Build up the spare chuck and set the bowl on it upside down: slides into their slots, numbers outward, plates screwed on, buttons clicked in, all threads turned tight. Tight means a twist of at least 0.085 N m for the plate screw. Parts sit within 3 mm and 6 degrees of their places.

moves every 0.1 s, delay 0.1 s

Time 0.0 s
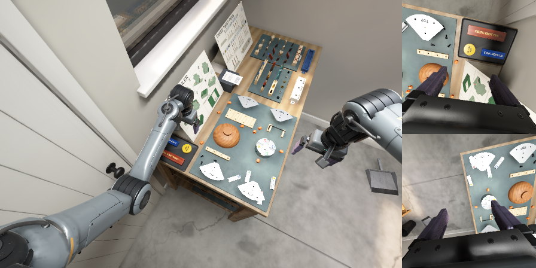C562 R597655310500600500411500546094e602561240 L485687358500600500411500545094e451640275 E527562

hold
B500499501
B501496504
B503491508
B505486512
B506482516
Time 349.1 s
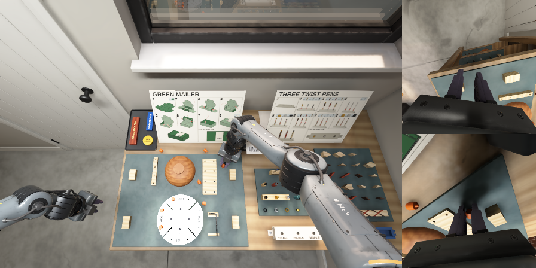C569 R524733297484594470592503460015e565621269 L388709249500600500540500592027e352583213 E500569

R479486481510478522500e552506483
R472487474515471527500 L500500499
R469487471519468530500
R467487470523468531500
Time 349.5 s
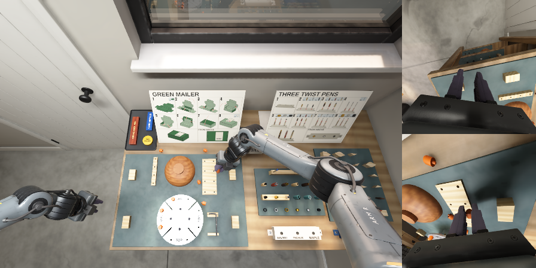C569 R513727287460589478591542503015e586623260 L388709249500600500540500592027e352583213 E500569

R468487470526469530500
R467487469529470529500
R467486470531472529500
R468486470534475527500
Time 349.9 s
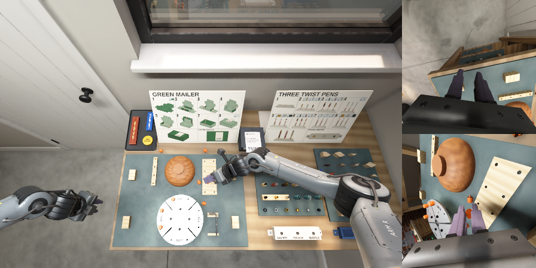C569 R499721274432572488553560560015e598626250 L388709248500600500540500592027e352583213 E500569

R469486470537477526500
R469486470538479525500
R471486471538482523500e498511487
R476490475534487519500e493511490
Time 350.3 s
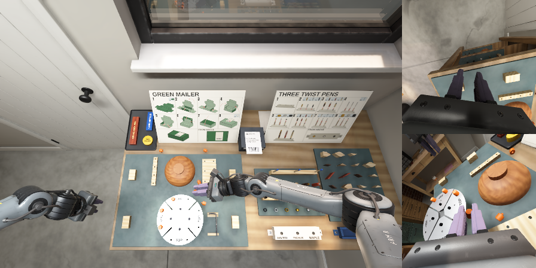C569 R486715261412547496510526596015e600630243 L388709248500600500540500592027e352584213 E500569

R482497481527492515500e490512491
R489506489515496509500
R496514496506498503500
R500511500
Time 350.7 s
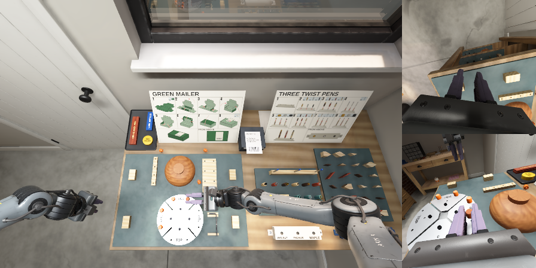C569 R480716255406534500500500600015e595634240 L388709248500600500540500592027e352583212 E500569

hold
R500501500
hold
hold
R500500500499500500500
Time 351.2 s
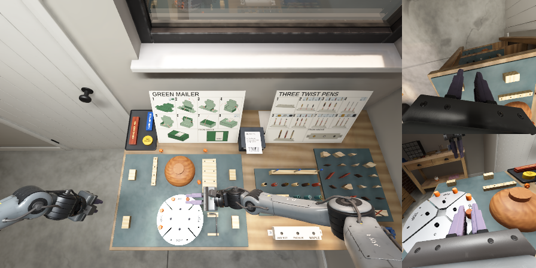C569 R480717255406534500499500600015e594634240 L388709248500600500540500592027e352583212 E500569

R500501500
R501502501498500501500
hold
R500502500499500501500
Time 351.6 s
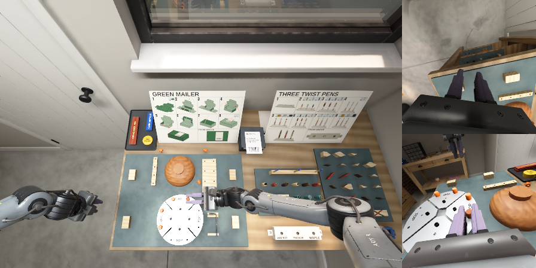C569 R481718255406533499499502600016e594635240 L388709248500600500540500592027e352583212 E500569

R500503500
R500504500
R500505500
R500505500
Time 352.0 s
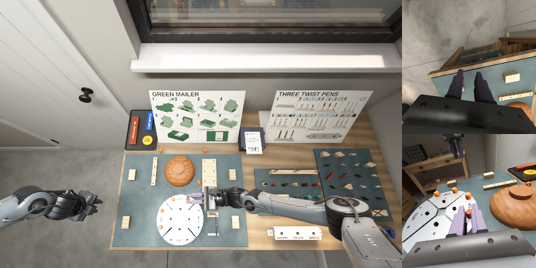C569 R481719256405532498499503600015e593635240 L388709248500600500540500592027e352583212 E500569

R500506500
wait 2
R500503500500500499500
R499501500500500500511
hold
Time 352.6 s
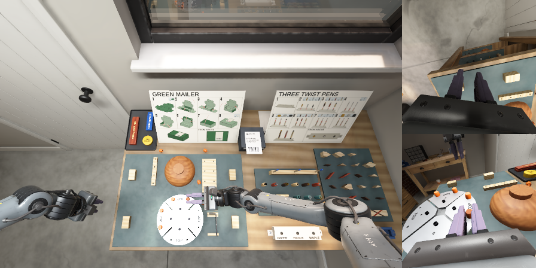C569 R481719256405531498499503600015e592636240 L388709248500600500540500592027e352583212 E500569

hold
hold
hold
R500500500
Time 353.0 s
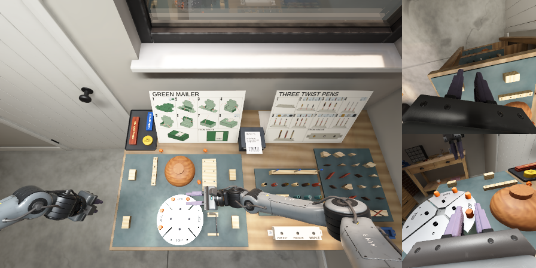C569 R480719256405531498499503600026e592636240 L388709248500600500540500592027e352583212 E500569

R501499500
R501493500
R500485501500500499500
R501478504501500494500
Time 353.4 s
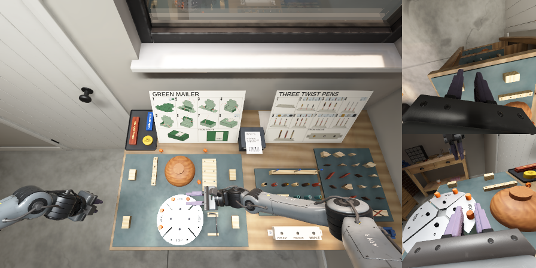C569 R481716256405532498499503600026e595634240 L388709248500600500540500592027e352583212 E500569

R502476507503499488500
R506488513505497477500
R508504517506496466500
R510515521507494460500
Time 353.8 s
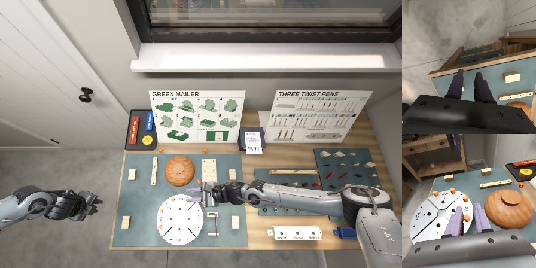C569 R483711261421561499496497600026e599625250 L388709248500600500540499592027e352583212 E500569

R513521522506492458500
R515522524506491457500
R515521524505491458500
R513518521503493463500
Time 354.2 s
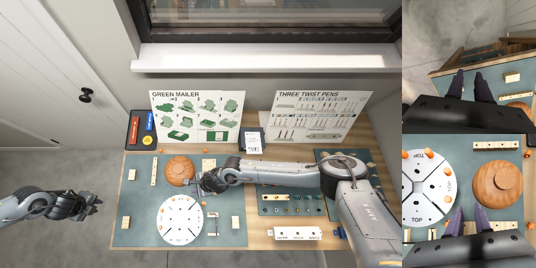C569 R489720271472596499480495598026e576619268 L388709248500600500540500592027e352583212 E500569

R510516516502495471500
R506516508501497483500
R502515502500499493500
R502510500
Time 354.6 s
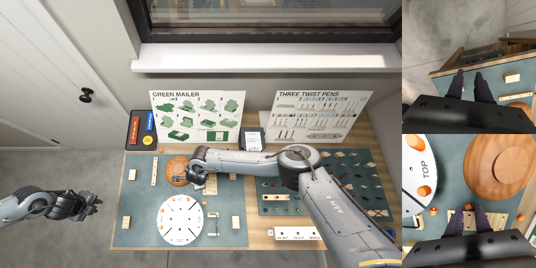C569 R492727275499600500474499597026e557619271 L388709248500600500540500592027e352583212 E500569

R500504500
hold
hold
R500504499500499500500
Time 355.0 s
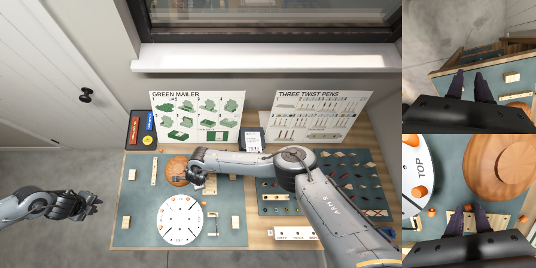C569 R492728275500600500474500597026e556620270 L388709248500600500540500592027e352583212 E500569

R500509500
R500514500499499500500
R499515500
R500512499
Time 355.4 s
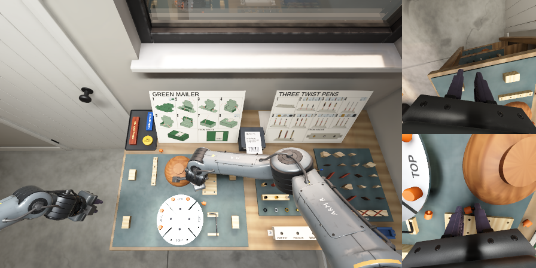C569 R492733275500600499473501596026e553621269 L388709248500600500540500592027e352583212 E500569

R500508500500500500473
hold
hold
R500500500
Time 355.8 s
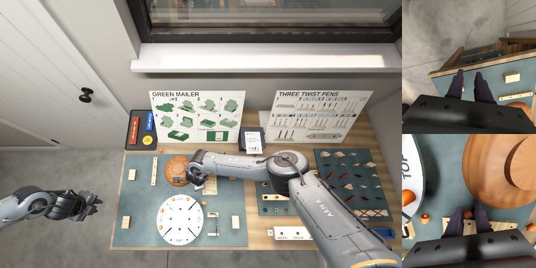C569 R492735275500600499473501596026e552622268 L388709248500600500540500592027e352583212 E500569

hold
hold
R500499500
R500492500
R501485499500501500500
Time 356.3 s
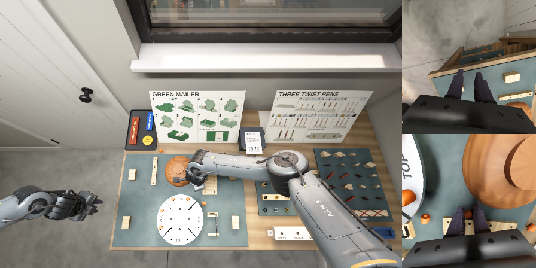C569 R492735275500600499473501596021e553622269 L388709248500600500540500592027e352583212 E500569

R507480496500505500500
R515481490500512500500
R529490479500525500500
R542501468500536499500
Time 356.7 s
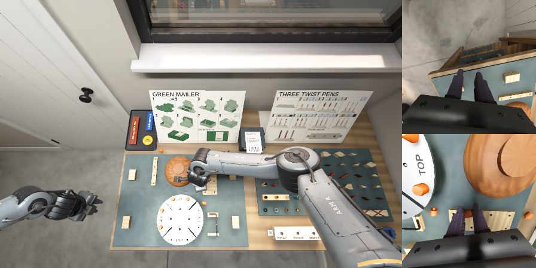C569 R497727272500600500486500599021e565621269 L388709249500600500540499592027e352583212 E500569

R548506464500540500500
R544508468500537500500
R532513477500527500500
R517517487500515500500
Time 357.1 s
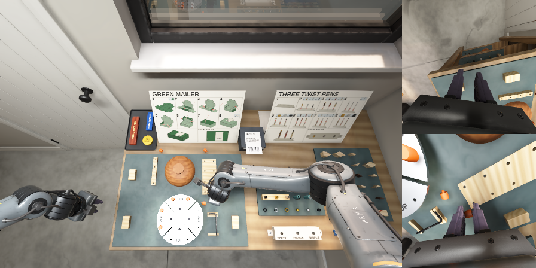C569 R516729258500600500541500591021e585626258 L388709248500600500540500592027e352583212 E500569

R507515495500507500500
R502510499
R501505500
hold
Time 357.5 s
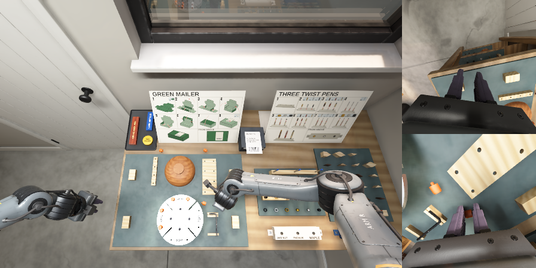C569 R519735256500600500550500587021e586628256 L388709248500600500540500592027e352583212 E500569

R500500500
hold
R500500500500500500510
R500500500500500500507
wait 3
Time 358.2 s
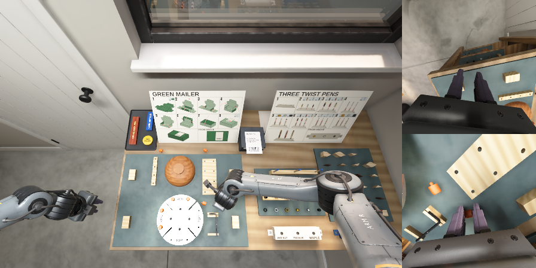C569 R519735256500600500550500587022e586628256 L388709248500600500540500592027e352583212 E500569

hold
R500499500
R500493500
R500486501500502500500
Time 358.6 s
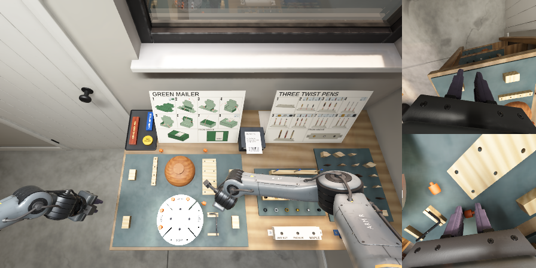C569 R519735256500600500550500587028e586627256 L388709248500600500540500592027e352583212 E500569

R500484501501511500500
R500486500501522500500e507505489
R500492498502533499500
R500498498503540499500
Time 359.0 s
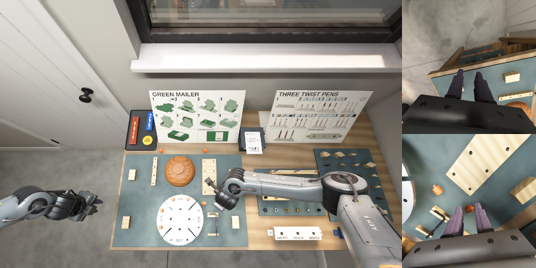C569 R519728256500600501569499573028e589629252 L388709248500600500540500592027e352583212 E500569

R499500499504543500500
R500499499504544501500
R500499499504544502500
R500499499505545502500
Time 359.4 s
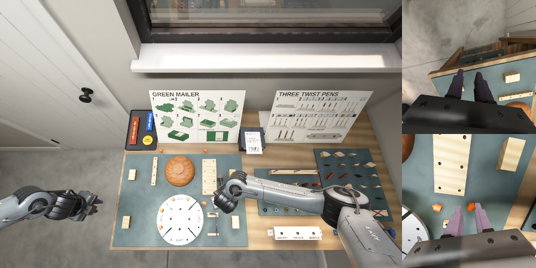C569 R519728255502600506599497516028e591635243 L388709248500600500540500592027e352583212 E500569

R501499499505545502500
R500499499505544503500
R500499499505543504500
R500499499505544504500
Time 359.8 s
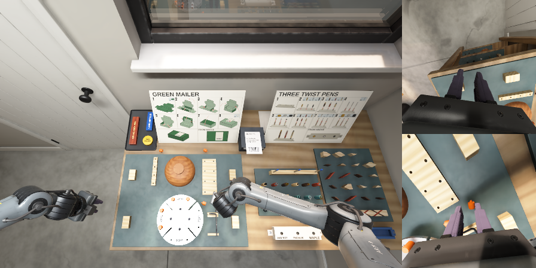C569 R519728255504599511586502450028e592639231 L388709248500600500540500592027e352583213 E500569

R500499499505544504500
R499499499506543505500
R500499499507543506500
R501499499507543506500
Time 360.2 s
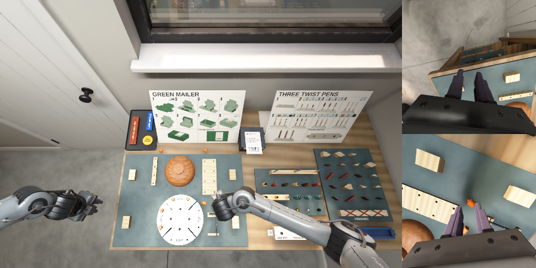C569 R519727254506599516536513408028e594642221 L388709248500600500540500592027e352583212 E500569

R500499499506543507500
R499499499506543508500
R500499499507543508500
R500498500507543508500
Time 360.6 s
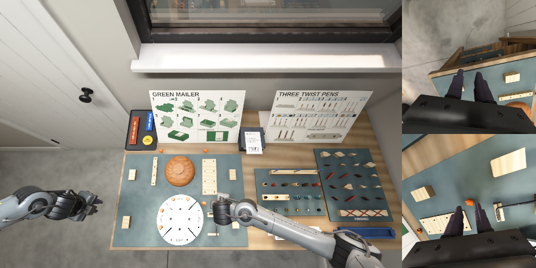C569 R519727254508598520470522407028e595642216 L388709248500600500540500592027e352583212 E500569

R500498500507543508500
R500499499508542509500
R500499499508542510500
R501499500508542510500
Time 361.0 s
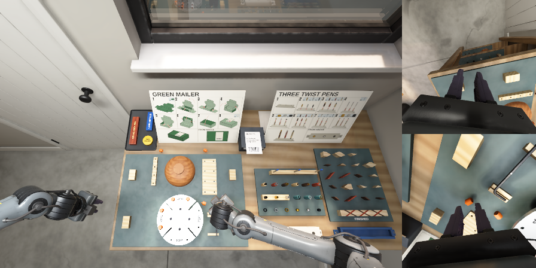C569 R519726253510596526418522448028e595642216 L388709248500600500540500592027e352583212 E500569

R500499499508542511500
R500499500508541511500
R500499499507538510500
R500500499507533509500e494502504
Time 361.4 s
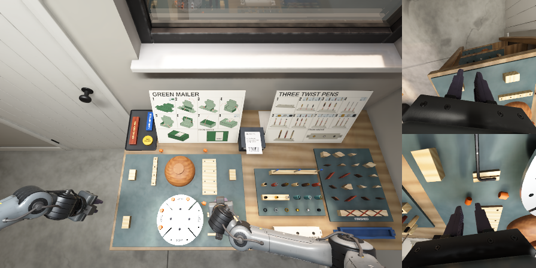C569 R519726253512595530401510510028e592644216 L388709248500600500540500592027e352583212 E500569

R500504500505521506500
R500508501502510503500
R500507499
hold
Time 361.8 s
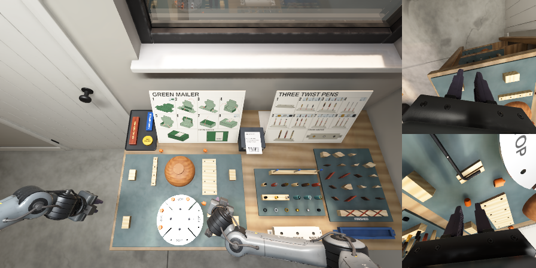C569 R519728253513594531407500537028e590645215 L388709248500600500540500592027e352583213 E500569

R501500501501500500500
hold
hold
R500505500500501500500
